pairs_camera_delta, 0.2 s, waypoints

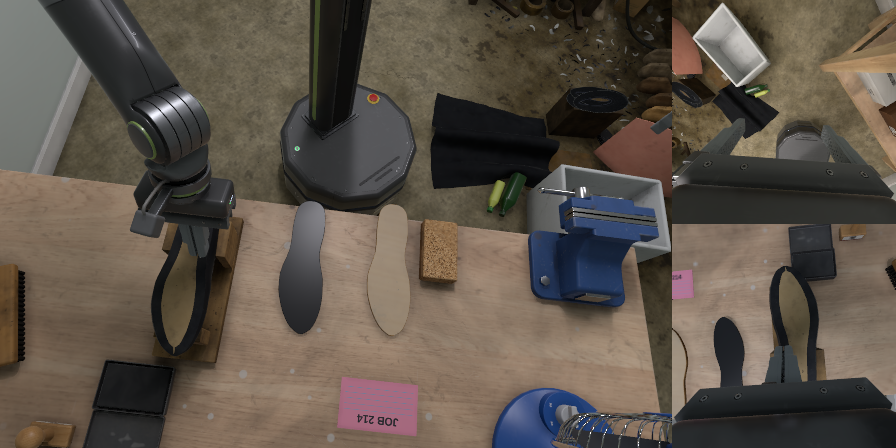R -198 32 600, -10 66 75, -99 -12 -3, 2. L 680 -224 831, -7 34 94, -78 57 -27, 110. Camera 729, 7 -35 -94

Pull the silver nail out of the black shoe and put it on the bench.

R: position x=+46 y=+5 z=+7 rotation rx=+0.1 ry=+0.0 rz=+0.0 grip=-2 | L: position x=+0 y=+0 z=+0 rotation rx=-0.1 ry=+0.0 rz=+0.0
